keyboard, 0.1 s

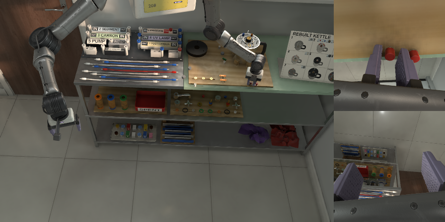R -400 1091 708, 0 100 0, -97 0 -26, 94. L 567 1423 1289, 0 100 0, 96 0 -28, 25. Base. Camera 1456, 2 80 59, 100 -2 0

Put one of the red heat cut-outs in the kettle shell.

L> x12
